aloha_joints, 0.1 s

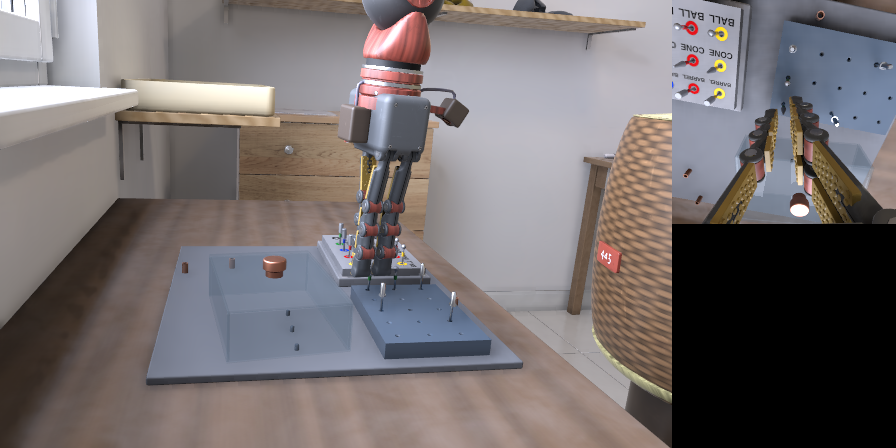R joints -15 19 42 96 -7 20 -4, 523 122 66, 6 -3 -100, -43 90 -5, 13. Torso joints 254. Camera 546 726 251, 2 -97 -24, -100 -4 6
[-0.266, 0.336, 0.727, 1.674, -0.127, 0.357, -0.068, 0.10, 0.254]

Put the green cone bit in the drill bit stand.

[-0.263, 0.346, 0.734, 1.671, -0.118, 0.336, -0.079, 0.00, 0.254]
